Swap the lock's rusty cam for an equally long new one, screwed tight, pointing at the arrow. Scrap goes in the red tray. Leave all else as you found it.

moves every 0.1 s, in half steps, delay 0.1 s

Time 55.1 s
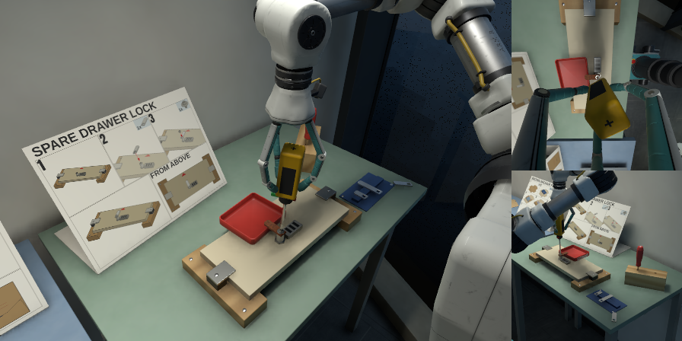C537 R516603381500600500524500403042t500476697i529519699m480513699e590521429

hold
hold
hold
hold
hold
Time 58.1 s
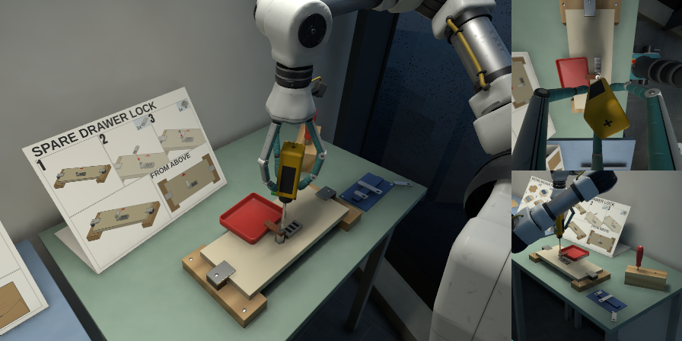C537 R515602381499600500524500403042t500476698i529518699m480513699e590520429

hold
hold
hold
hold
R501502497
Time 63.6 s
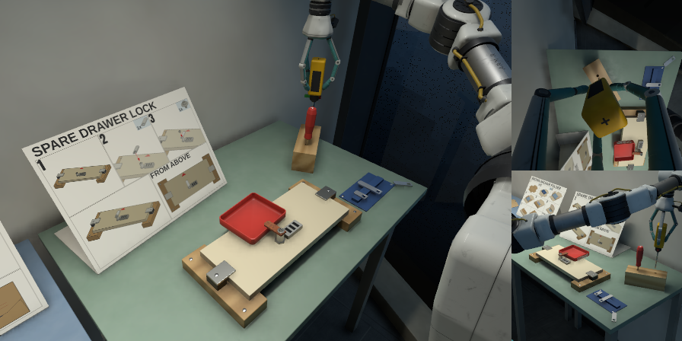C537 R548598499503600498526497404042t500476698i529518699m480513699e613541441

R504536494
R502534495
R500536496
R500542496
R502550495
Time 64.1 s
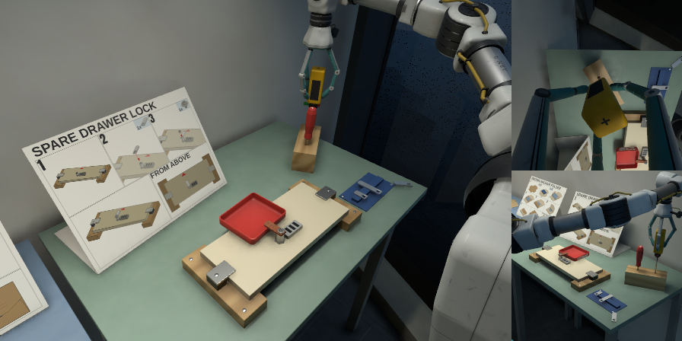C537 R548606499501600500526500404042t500476698i529518699m480513699e617543442

R502560495
R504570500t500542482i445466473m552468469
R507578506
R503540503500500500500
R503508492
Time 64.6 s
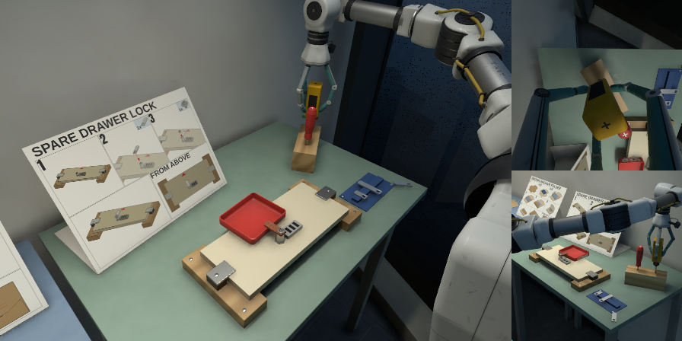C537 R548619499502600500526500404042t500476698i527520698m478511699e618549443

R501502493t500530487i447461472m548489476
Rt500530487i453447468m546500479
Rt500531486i464441469m548506479
Ri467437468m548509480
Ri470433468m549512481
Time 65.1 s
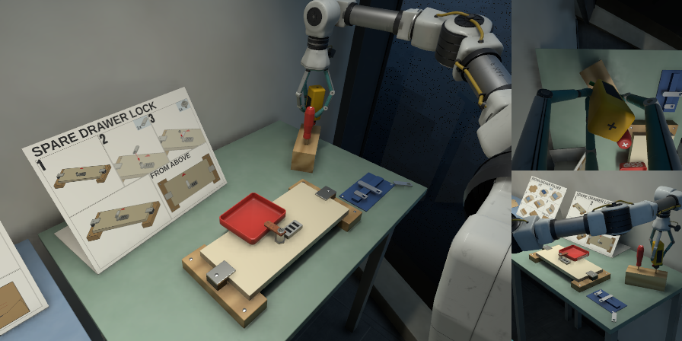C537 R548620499501600501526501403032t500485694i508533696m485490694e619549443

Rt499530486i481431472m549516481
Rt499529488i495434481
R499494494t499517494i495462492m529510492
Rt500502500i500496500m503501500
Rt500499500i500501500m499500500
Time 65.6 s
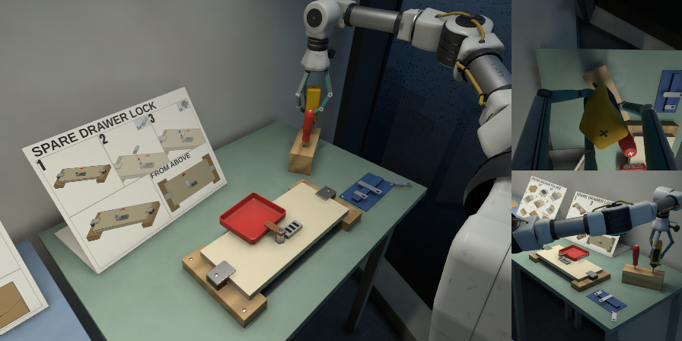C537 R548621499501600502526502404033t500486694i489533689m484487694e620549443

Rt500499499i500500499m499500499
Rt500499499i500500498m500501499
Rt500499500i500500499m500502500
Rt500489503i514502504m490512503
R501496497t500476505i534492509m485525505
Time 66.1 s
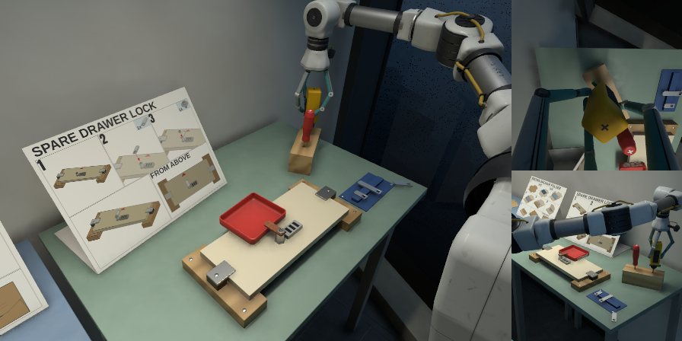C537 R548621498501600501526501404038t500483694i493535689m481488694e619549443

Ri540492509m488524504
Rt500490502i540484506m494517502
Rt500501501i521487502m499508501
Ri501493501
Ri491498500
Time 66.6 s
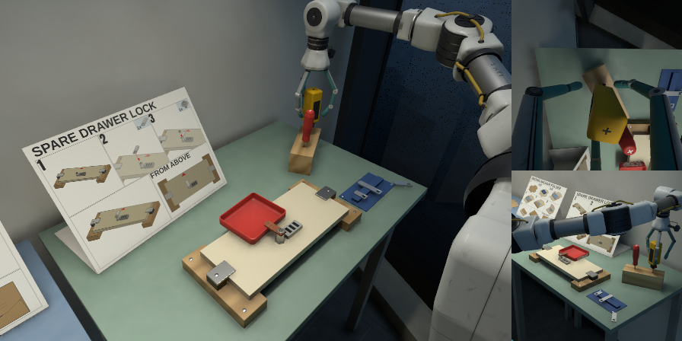C537 R548621499501600501526501403068t500461699i542521700m468516699e619549443

Rm500501500
R503484497t500498500i498501499m498502500
R505460496
R508434494499500503500
R510416493
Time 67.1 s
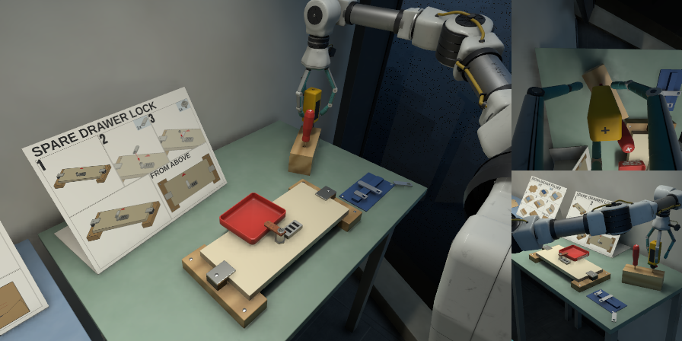C537 R549618499501600501526501403065t500461700i534520699m466519699e619548443

R513416494e496468491
R508428494e490474493
R503434497e486478493
R498426496e477474493
R489420500500494500500t500505500i496498500m504498500e463476495
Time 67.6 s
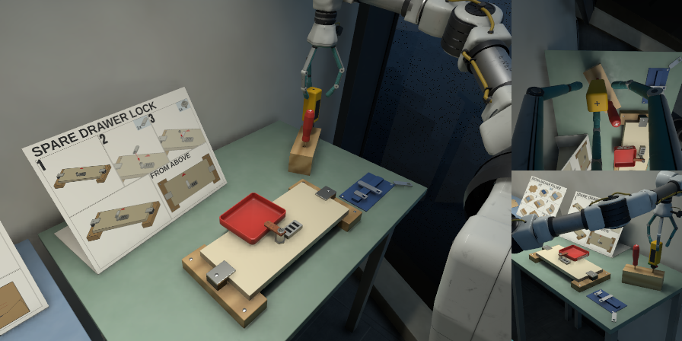C537 R550602498500600500526500404066t500461700i534520699m466520699e619542441

R470432502500486500500t500511500i491495500m509495500e444480497
R445458509500476500500t500512500i490494500m510494500e420492498
R417488515500464500500t500512500i490494500m510494500
R403506508500454500500t500505500i496498500m504498500
R408516486502448499500t500504500i496498500m504498500
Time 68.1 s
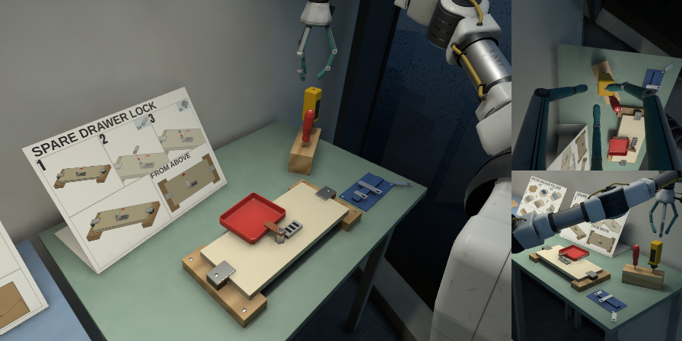C537 R542591500500600500539500408042t500474700i524514699m476514699e606538440

R428520451502446499500t500502500
R454524411503444501500t500510497i489493497m512493496
R471528381501442502500t500499500i498499500m502499500
R480532362501440502500t500498501
R482534352498438501500m495503502e554504504
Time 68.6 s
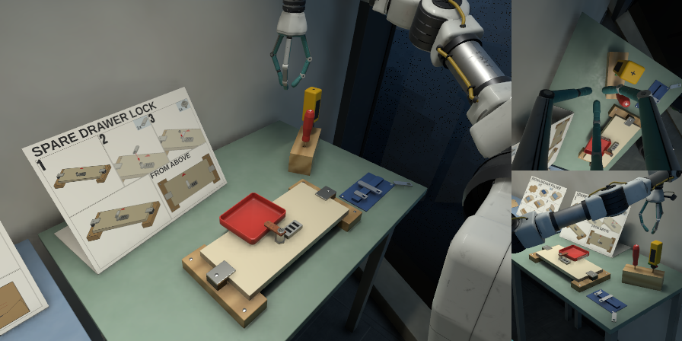C537 R527596488500600501573500432021t500483698i515509698m486508697e602539440

R482534351498438501500i502501501e541506504
R484532350498438501500e531504501
R484534350498438501500
R481534349497436499500
R481534349497436499500
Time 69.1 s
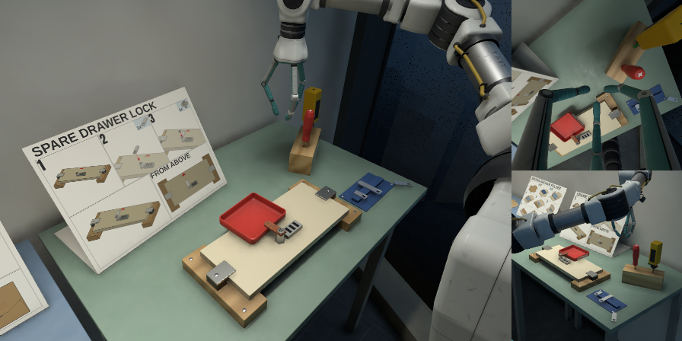C537 R523604456500600501596501473032t500478700i520512700m481511699e611539440

R482534351497438499500
R484534350498438501500e478502501
R482534351498438501500
R482534351497438499500
R482534352497438499500
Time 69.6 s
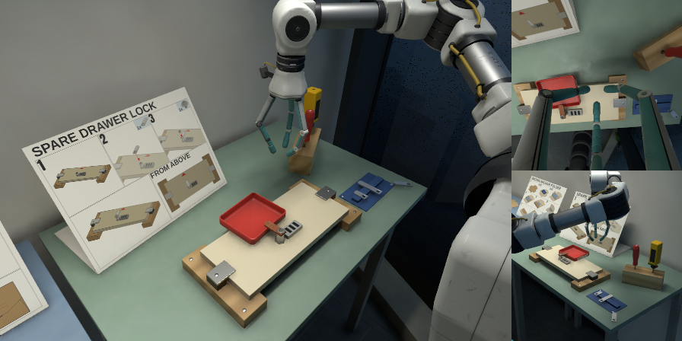C537 R519612423500600501598500522032t500478700i520512700m481511699e606539440

R483534359497440499500
R486530370498446501500
R488526389498454501500e440502489
R491526416498466501500e454500490
R494532443498478501500e468512497
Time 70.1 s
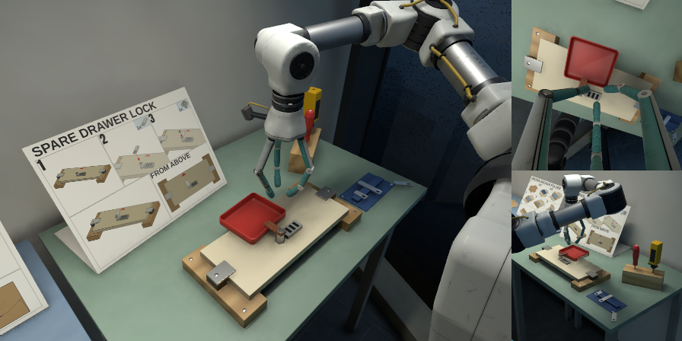C537 R516620394500600501579499561032t500478700i520512700m481511699e591539439

R498538466498486501500e478520501
R499540483
R499532494
R500518496
hold
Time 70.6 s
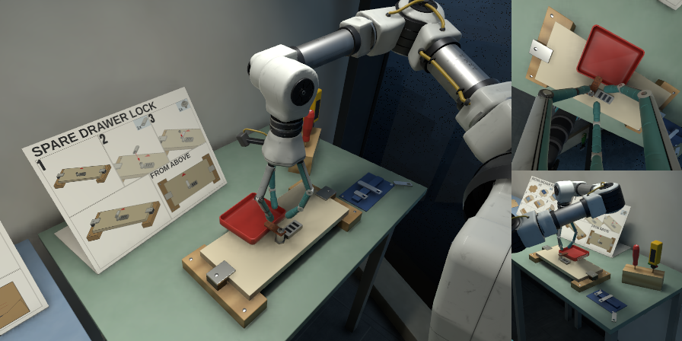C537 R515628386500600500571500570032t500478700i520512700m481511699e586541438

R499500498
hold
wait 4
R500500500
hold
hold
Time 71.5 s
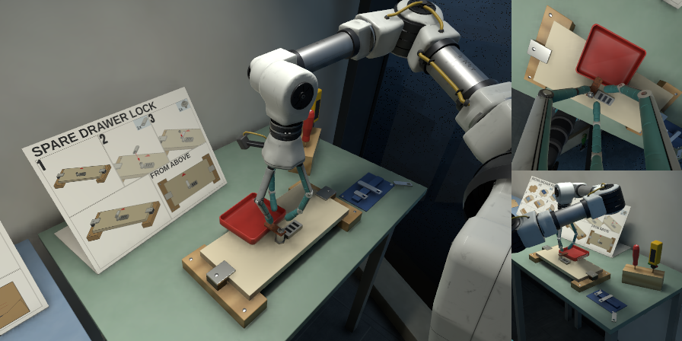C537 R515629386500600500572500570032t500478700i520512700m481511699e585542438

hold
R500508496
R502516495
R502522495
R501518497
R501516497
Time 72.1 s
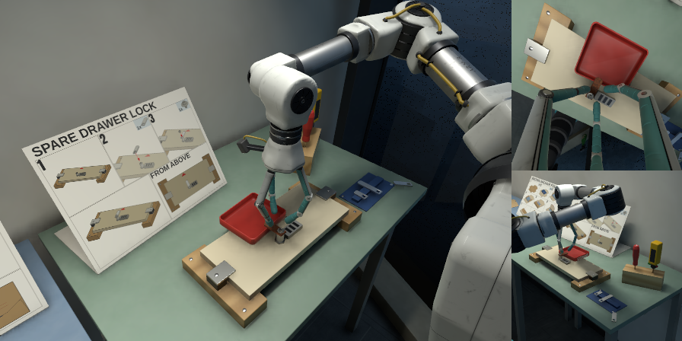C537 R515632386500600500572500570032t500478700i520512700m481511699e585543439

R499514498
R500514496
R500512496
hold
R499502498
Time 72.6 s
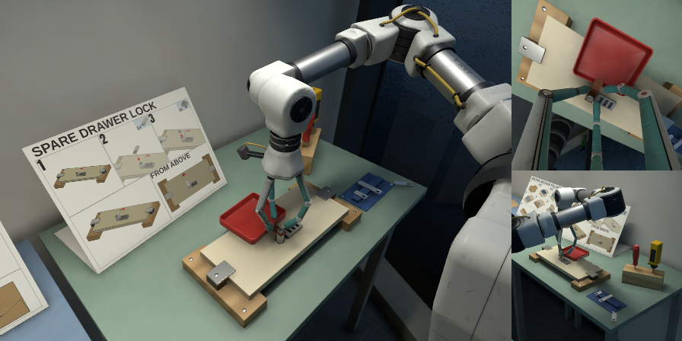C537 R515636386500600500572500570032t500478700i520512700m481511699e584545439

hold
Rt500506499i496497500m504498500
hold
Rt500506500i496497500
Rt500504500i495498500m504498500
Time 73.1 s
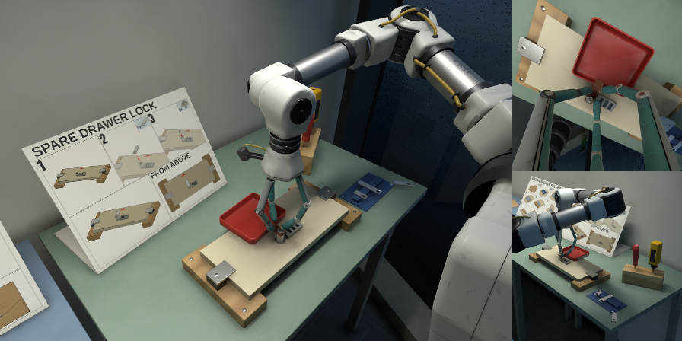C537 R515636386500600500572500570023t500483699i516509700m484509699e584546439

Rt500504500i495498500m504498500
Rt500505500i495498500m504498500
Rt500500501i496497500m504498500
Rt500499500i496497500m504498500
Ri495496499m504498500
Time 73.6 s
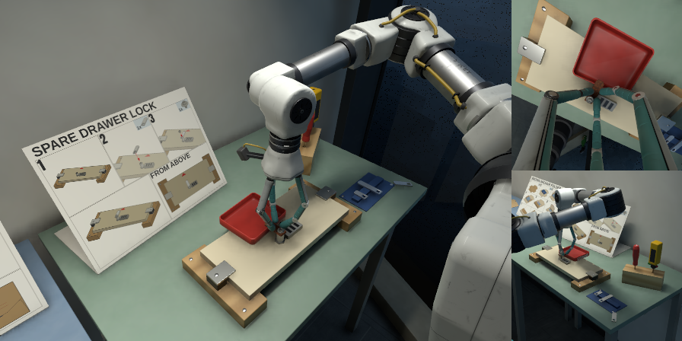C537 R515636386500600500572501570013t500486700i510507700m489506699e584546439

Ri495496499m504498500
Ri495496500m504497500
Rm504497500
Ri499498500m500499500
Rt500506498i495496496m505496497
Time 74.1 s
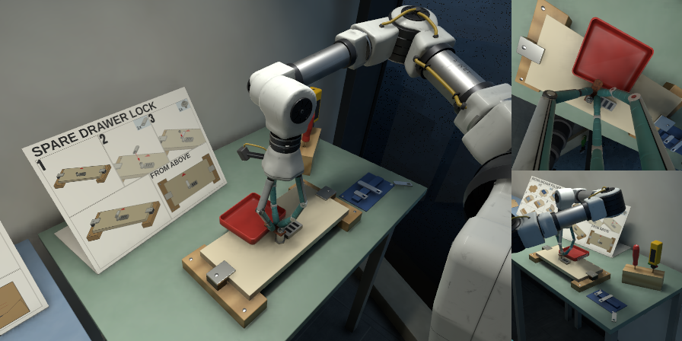C537 R515636386500600500572500570008t500484700i506504701m494505700e584546439

Rt500508497i491494495m508494496
hold
hold
hold
R501496497
R501492497
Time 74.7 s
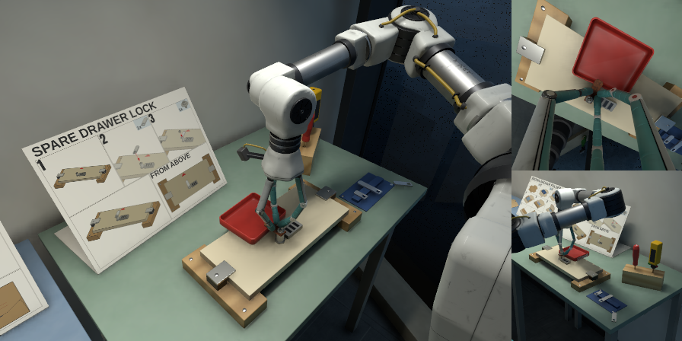C537 R515636386500600500572500570006t500485699i504505699m495505699e584546439

R501488497
R498486496
R498484496
R499482498
R497482503
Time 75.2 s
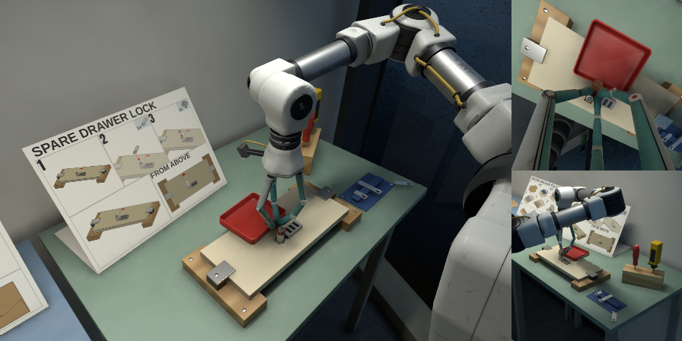C537 R515634386500600500572500570006t500484699i504505699m495505699e585545439

R495482513
R489488529
R482494543e516502506
R478498554
R476498559
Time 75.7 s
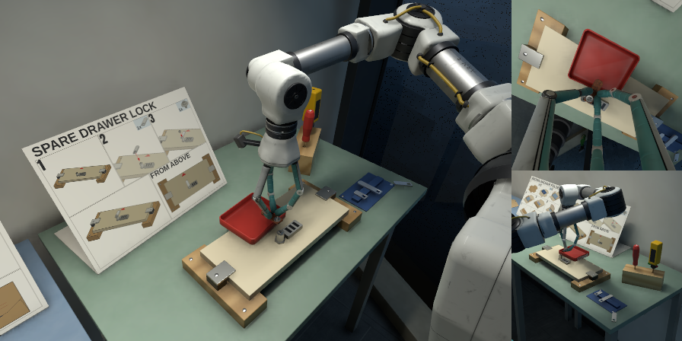C537 R513631392500600500572500570006t500484699i504505699m495505699e587544439

R480502553
R484506542
R490516526
R493524514503500501500
R497530503
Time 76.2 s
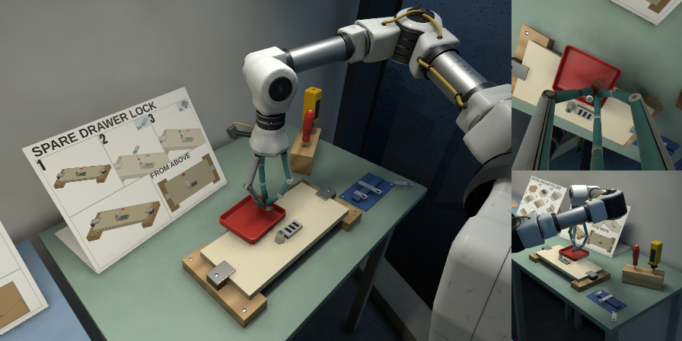C537 R509633402500600500572500570006t500484699i504505699m495505699e588547441

R497530499
R499524498
R501516497
R501510497
R501508497
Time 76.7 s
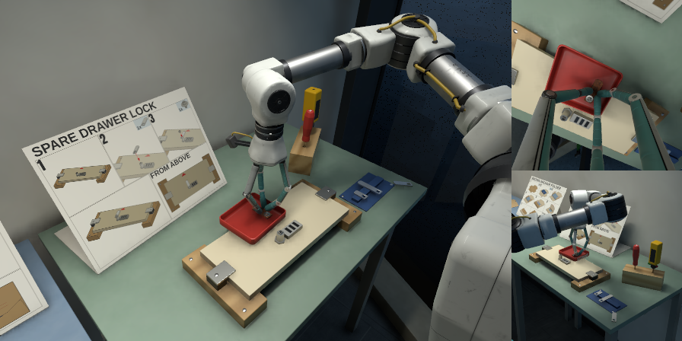C537 R509639403500600500572500570006t500484699i504505699m495505699e587550441

R501506497
R500506496
hold
hold
R499498498
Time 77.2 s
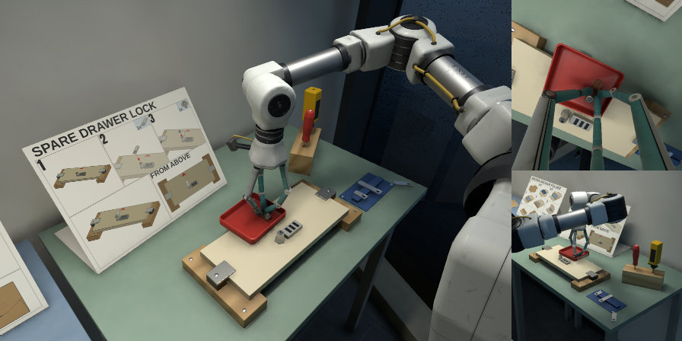C537 R509641403499600500572500570006t500485699i504505699m495505699e587551441

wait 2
Rt500507498i495495497m505495497
Rt500501499i503499499m497500499
Rt500495500i512505500m489505500
Rt500493501i515506501m486506501
Rt500493501i513507501m488506501
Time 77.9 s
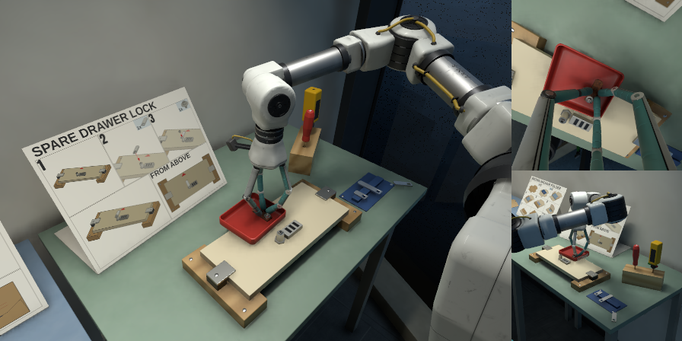C537 R509641403499600500572500570016t500482699i511507699m489507699e587551441

Ri506503500m495503500
Rt500499500i502501500
hold
R501490497
R501476497
R499454498500498500500
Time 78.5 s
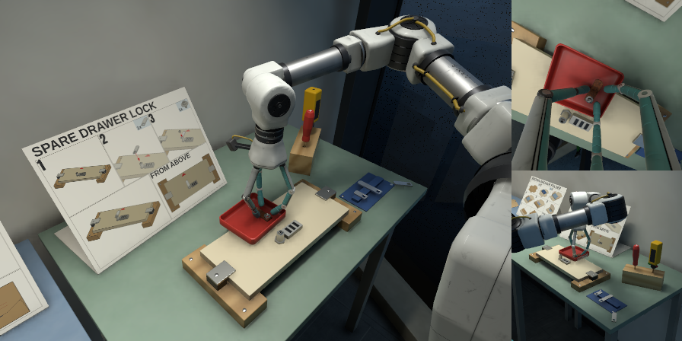C537 R509641403500600500572500570033t500477700i520512699m481511699e587551441

R498434496500494500500e511472495
R507426501499488498500e518468496
R521430508500486500500
R547446521500484500500
R577468536500482500500
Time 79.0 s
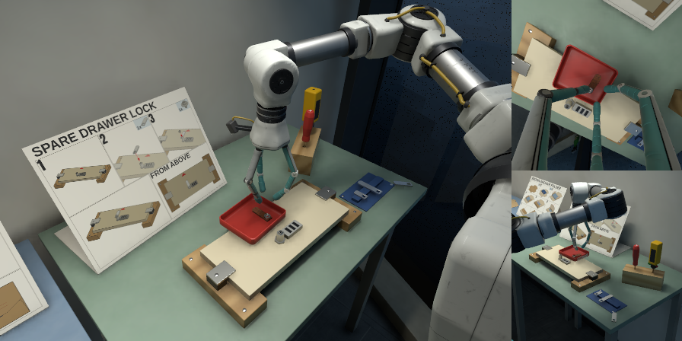C537 R510628404500600500567500574033t500477700i520512699m481511699e590545440

R605486550499480498500
R625496560499478498500e643524511
R633498563499476498500
R636498564502476499500
R638498564502476499500
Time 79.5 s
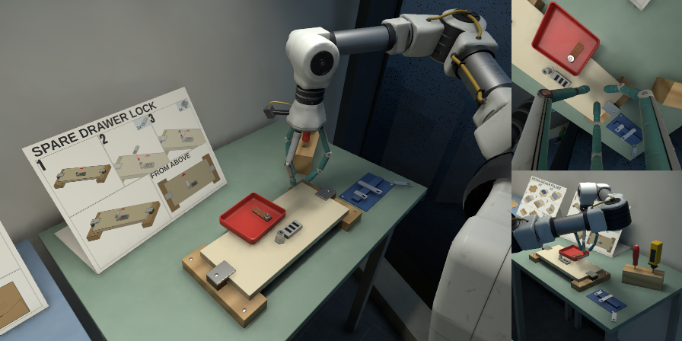C537 R532624415499600500555501583033t500477700i520512699m481511699e617548443

R637500562502476499500
R639500561501476497500
R640502558501476497500
R640502558501476497500
R640502554501474497500
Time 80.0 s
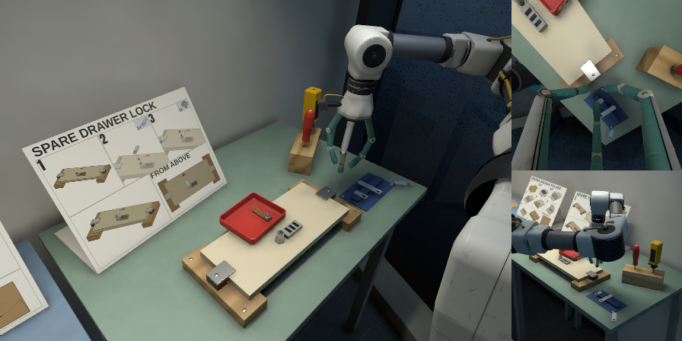C537 R563625430499600500539500592033t500477700i520512699m481511699e652560436

R642502553501474497500
R641502551501476497500
R641504551501476497500e593568413
R636506549501478497500e578568415
R620516543499480498500
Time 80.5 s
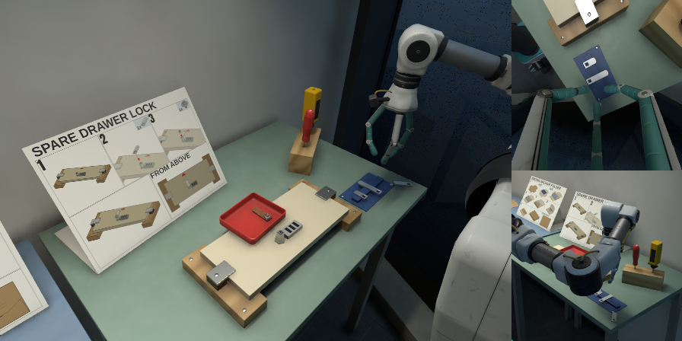C537 R595626443499600500520500598033t500477700i520512699m481511699e678574419

R596528534501484497500
R569550522501488497500
R546568515501492497500
R526572508502494499500e520520467
R512560501e514518476
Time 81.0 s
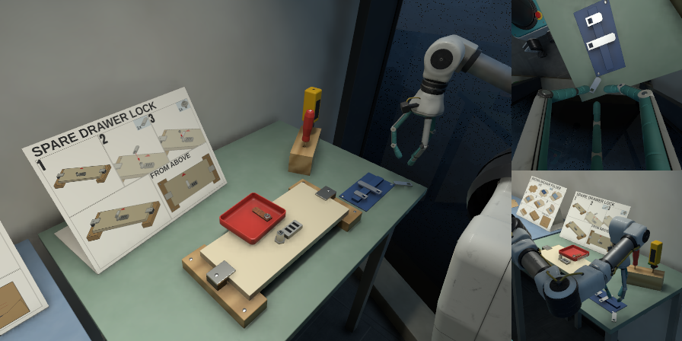C537 R615634451500600500509500600033t500477700i520512699m481511699e689584405

R504540498
hold
hold
hold
hold
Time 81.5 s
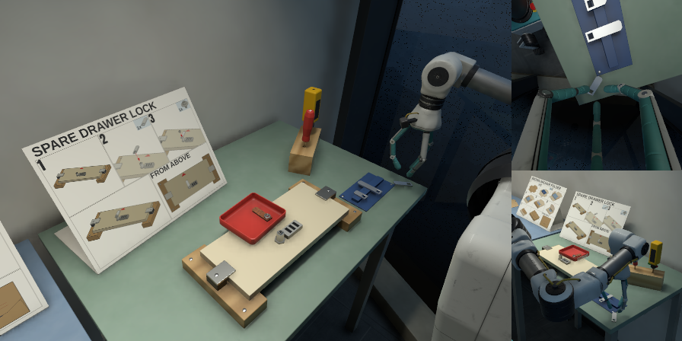C537 R617643452500600500507500600033t500477700i520512699m481511699e690586402

R499508498499500503500
R502518499499500507500
R504526500497500508500
R504528500498500510500
R502526499499498507500
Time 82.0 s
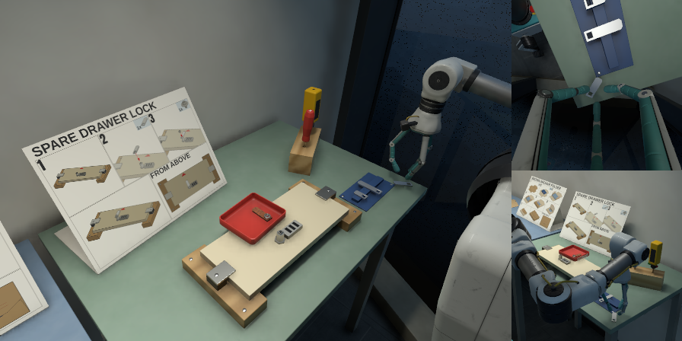C537 R617647452496600499507501600033t500477700i520512699m481511699e691587401

R501522497498498505500
R501518497
R499516498501500502500
R499514498
R499512498e502510495
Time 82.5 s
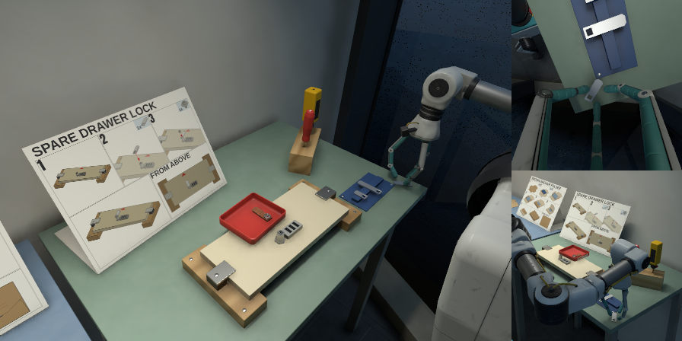C537 R617652452493600498506503600033t500477700i520512699m481511699e692588399

R501508497
hold
hold
Rt500503500i498499500m501499500
Rt500505500i496498500m503498500
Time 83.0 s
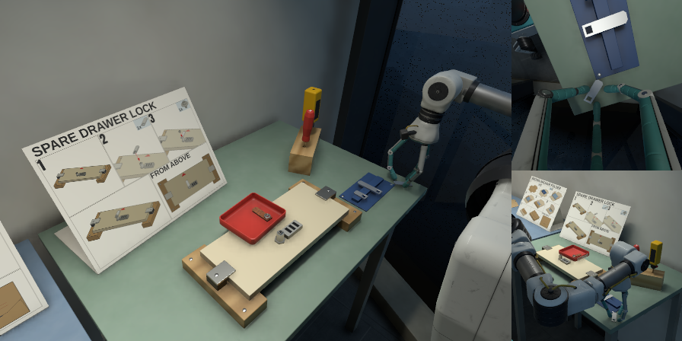C537 R617654452493600498506502600033t500477700i520512699m481511699e692589398

Rt500505500i496498500
Rt500505500i496498500m503498500
Rt500505500i496498500m503498500
Rt500505500i496498500m503498500
Rt500505500i496498500m503498500
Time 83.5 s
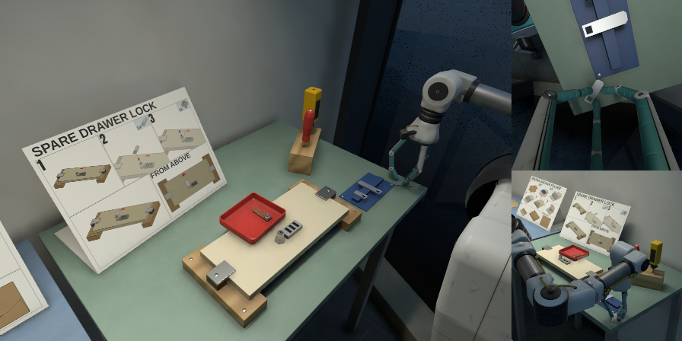C537 R617654452493600498506502600019t500485700i514508699m485509699e692589398

Rt500505500i496497500m503498500
Rt500501500i496497500m503498501
Rt500500499i496496500m499500500
Ri495496500
Ri495496499
Rt500506498i496496497m506496498
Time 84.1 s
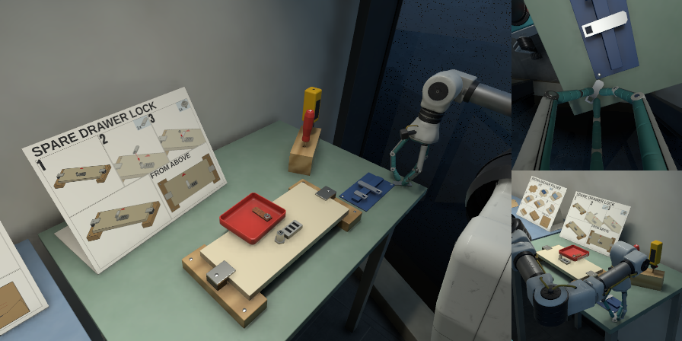C537 R617654452493600498506502600014t500486700i509507700m487507699e692589398

Rt500509498i492494496m511494497
Rt500509497i493494496
hold
hold
R498490496t500507498i499495499m503496499
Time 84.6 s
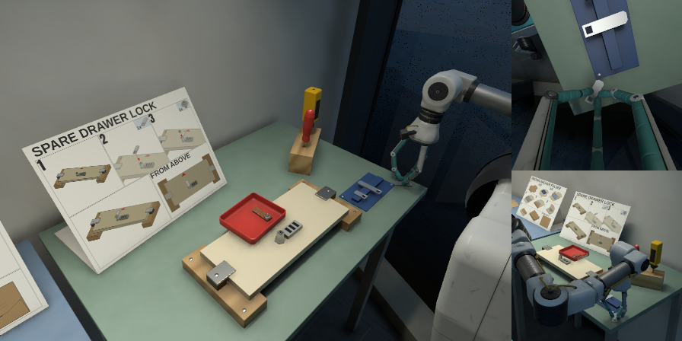C537 R617654452493600498506502600008t500487700i504507699m492507698e692589398

R498482496
R499476498
R499470498500502500500
R499454498501506497500
R498436496499508494500
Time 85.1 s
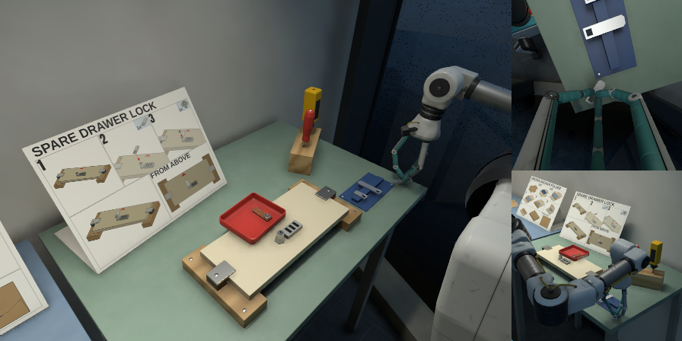C537 R617650452493600498506502600005t500489699i503502697m492509699e692589399

R491414495500512491500e486488528
R483404492502514490500
R463412486503518492500
R441432476501518493500i499500500
R410456466500518496500
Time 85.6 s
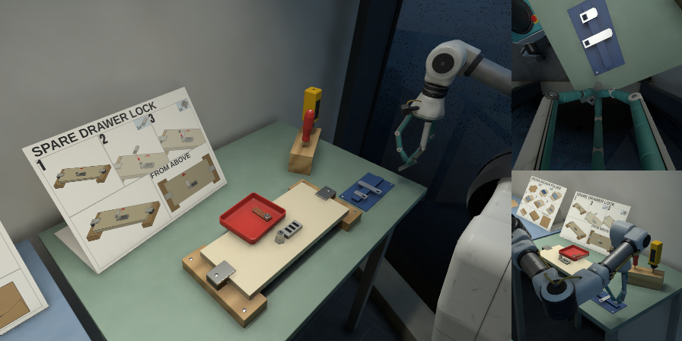C537 R615633451498600500516500599005t500489699i503502697m492509699e689585405

R386472456499520498500m504494498
R368482449500520500500t500505499
R359484444500522500500i499499499
R358486441500522500500t500506498i498499499m505493497
R359486438499522503500
